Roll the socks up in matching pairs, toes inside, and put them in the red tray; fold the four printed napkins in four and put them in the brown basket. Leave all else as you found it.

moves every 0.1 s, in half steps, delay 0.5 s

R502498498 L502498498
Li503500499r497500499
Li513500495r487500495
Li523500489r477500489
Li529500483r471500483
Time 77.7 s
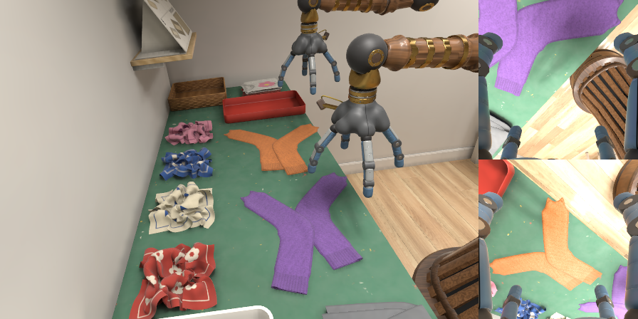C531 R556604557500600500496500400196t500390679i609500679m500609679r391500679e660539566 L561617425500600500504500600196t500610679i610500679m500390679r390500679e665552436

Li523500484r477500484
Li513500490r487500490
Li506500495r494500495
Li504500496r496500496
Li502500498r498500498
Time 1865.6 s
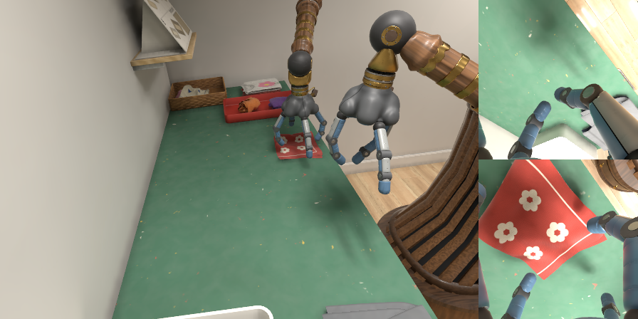C531 R540643516500600500510500400196t500373670i567500679m500625671r433500679e577521600 L556605413482598499598518509016t500506676i639500661m500470679r360500660e655582377

R502498500t500516507i517500500m500491505r483500500
Rt500527512m500483508
Rt500527510i517500499m500483507r482500499
Rt500524507i518500498m500482507r482500498
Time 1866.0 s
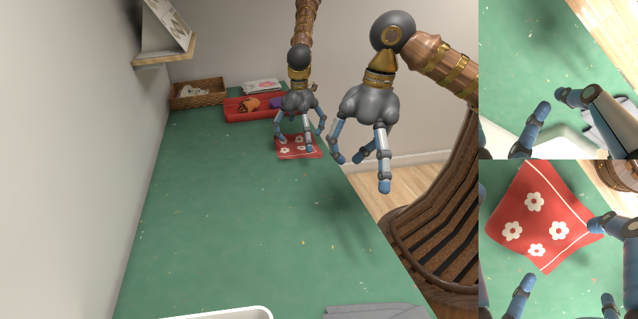C531 R541640517500600500510500400196t500373670i567500679m500625671r433500679e577520601 L556605413482598499598518509016t500506676i639500661m500470679r360500660e655582377

Rt500516503i518500497m500483505r482500497
Rt500513501i517500496m500485504r483500496
Rt500509500i517500495m500486504r483500495
Rt500508499i517500494m500488503r483500494
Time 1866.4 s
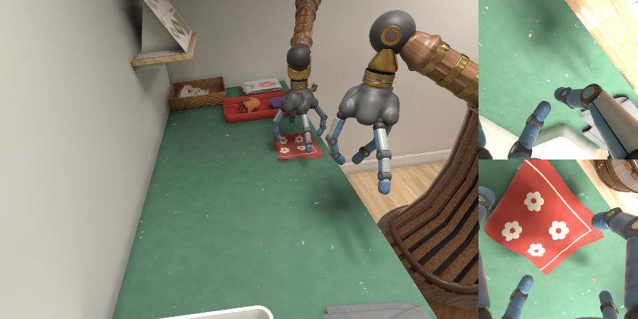C531 R540640517500600500510500400196t500393679i582500679m500614676r419500679e577520601 L556605413482598499598518509016t500506676i639500661m500470679r360500660e655582377

Rt500508499i517500494m500488503r483500493
Rt500507499i515500494m500488503r484500493
Rt500507498i512500495m500488502r488500495
Rt500507498i509500496m500488502r492500497
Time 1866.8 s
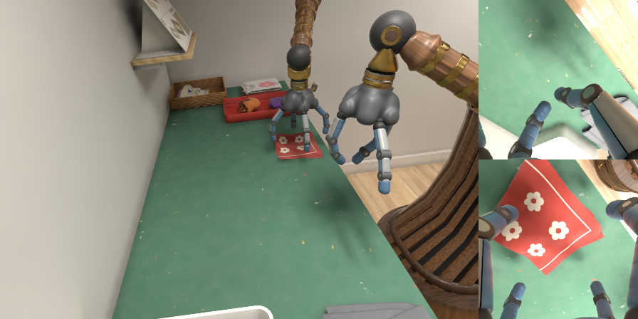C531 R540640517500600500510500400160t500415683i602500676m500594682r398500676e577520601 L556605413482598499598518509016t500506676i639500661m500470679r360500660e655582377

R502498502t500507498i507500497m500487501r493500497
R501500510t500507498i506500497m500487501r494500497
R501500520502500500500i506500498m500487501r494500497
R502500524t500502499i505500498m500488501r495500498
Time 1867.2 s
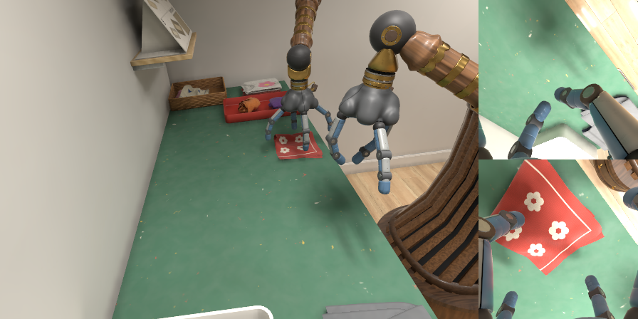C531 R541640517500600500510500400136t500425682i622500669m500580686r377500668e577520601 L556605413482598499598518509016t500506676i639500661m500470679r360500660e655582377

R501498522502500502500i505500498m500488500r495500498
R501498522i506500497m500487499r495500497
R501500522502500500500i505500497m500486499r495500497
R501500522504500500500m500487499
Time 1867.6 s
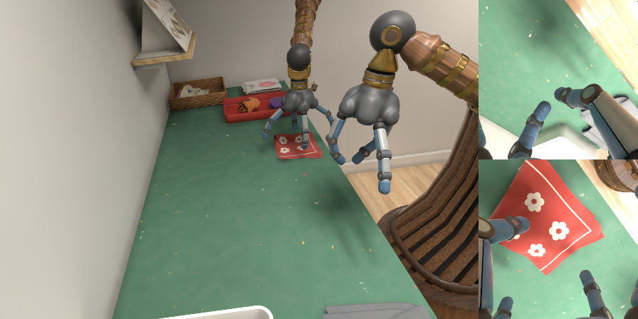C531 R540641518500600500510500400111t500434679i630500665m500565688r369500665e577519602 L556605413482598499598518509016t500506676i639500661m500470679r360500660e655582377

R501500522m500488499
R501500522m500487498
R501500522502500500500m500487497
R501498522m500487497
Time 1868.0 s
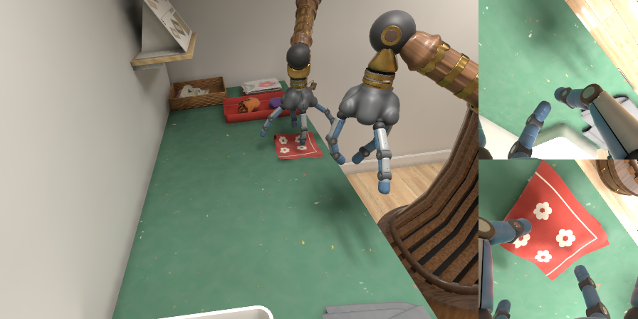C531 R540641523500600502510502400095t500435679i638500662m500550688r364500663e579519605 L556605413482598499598518509016t500506676i639500661m500470679r360500660e655582377

R501498522502500502500m500487496e500492504
R502500524504500502500m500488496
R501500522m500488496
R501500520502500500500m500489496
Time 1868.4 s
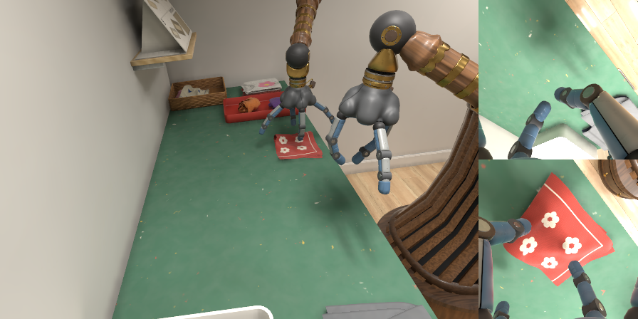C531 R540641528500600503510503401080t500435679i640500661m500534686r361500661e580518608 L556605413482598499598518509016t500506676i639500661m500470679r360500660e655582377

R501500520
R501508514
R502518506
R504522500
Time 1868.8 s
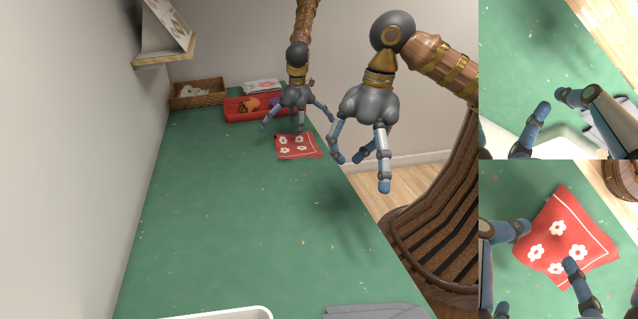C531 R540641533499600506510506401064t500435679i640500661m500519682r361500661e580516610 L556605413482598499598518509016t500506676i639500661m500470679r360500660e655581377

R502520500
hold
R502502500
hold
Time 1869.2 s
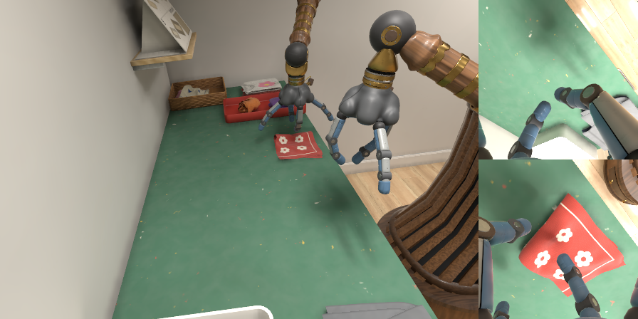C531 R540643536499600506510506401056t500435679i640500661m500510679r361500661e581518611 L556605414482598499598518509016t500506676i639500661m500470679r360500660e655581377

hold
R502508500
R502516500
R502518498e495510486
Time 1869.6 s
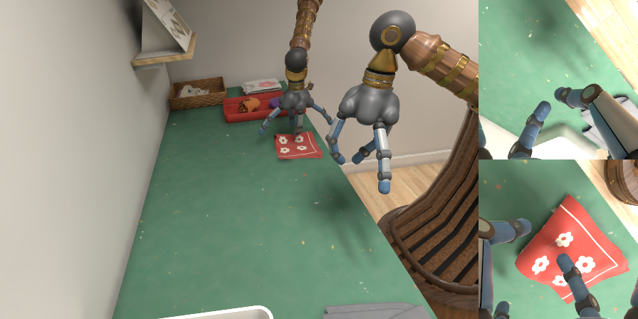C531 R540646536499600506510506401055t500435679i640500661m500510679r361500661e582520610 L556605413482598499598518509016t500506676i639500661m500470679r360500660e655581377

R500518498
R502518498
R504518500
R502518500
R502518500
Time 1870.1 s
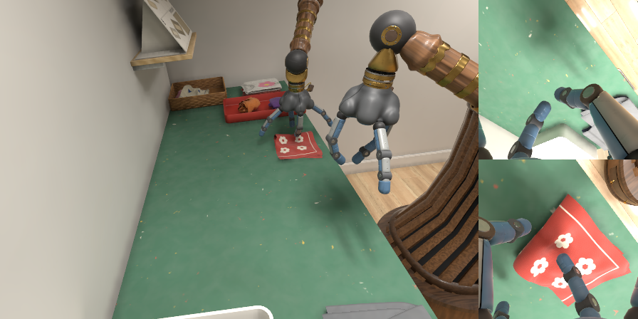C531 R540649536499600506510506401055t500435679i639500661m500510679r361500661e581521609 L556605413482598499598518509016t500506676i639500661m500470679r360500660e655582377

hold
R502502500
hold
hold
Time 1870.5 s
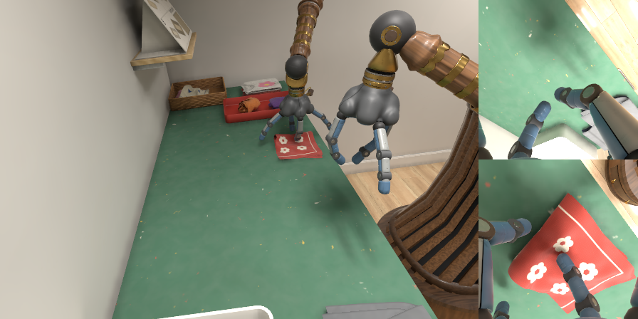C531 R540653536499600506510506401055t500435679i639500661m500510679r361500661e581524607 L556605413482598499598518509016t500506676i639500661m500470679r360500660e655582377

Rt500514500
Rt500509505
Rt500510504
Rt500510503
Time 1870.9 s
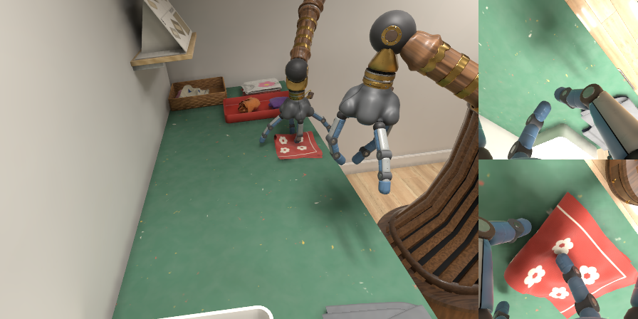C531 R540655535499600506510506401054t500435679i639500661m500508678r361500661e582525607 L556605413482598499598518509016t500506676i639500661m500470679r360500660e655582377

Rt500511503
Rt500511502
R502502500500500500500t500513501
Rt500514500
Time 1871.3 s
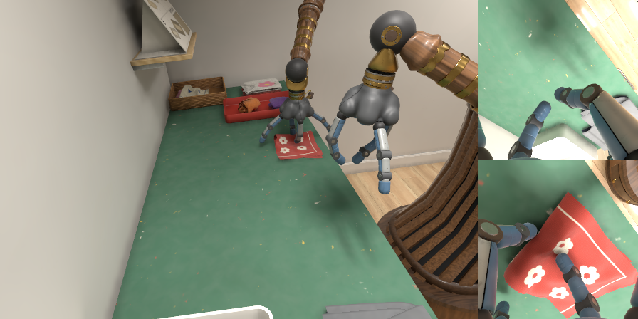C531 R540655535499600506510506401044t500445683i640500661m500508678r361500661e582525607 L556605413482598499598518509016t500506676i639500661m500470679r360500660e655582377

Rt500514500
Rt500514500
Rt500518498
hold
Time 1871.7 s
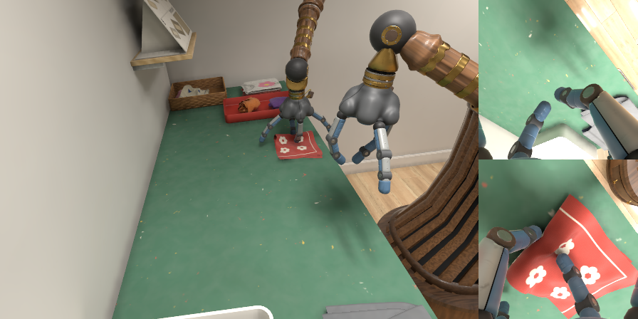C531 R540654536499600508509508401036t500454686i639500661m500509678r361500661e581525606 L556605414482598499598518509016t500506676i639500661m500470679r360500660e655582377

hold
hold
hold
hold
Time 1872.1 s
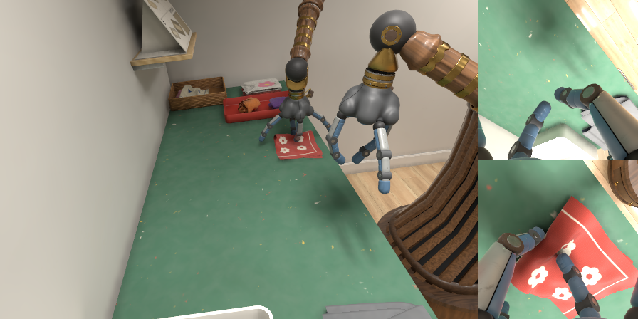C531 R540654537499600509509510401032t500458689i639500661m500509678r361500661e581524606 L556605414482598499598518509016t500506676i639500661m500470679r360500660e655581377

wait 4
R505508492496500500500
R505508490498500500500
R505506492500500500500t500510497
R505506492502500500500t500510497
R504504494502500500500t500510498
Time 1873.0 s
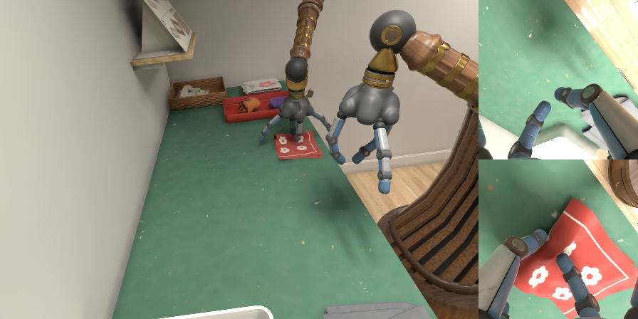C531 R540654537499600510509510401027t500462689i639500661m500509678r361500661e581524606 L556605414482598499598518509016t500506676i639500661m500470679r360500660e655581377

R504502496502500500500t500511498
Rt500511497
Rt500510497
Rt500510497
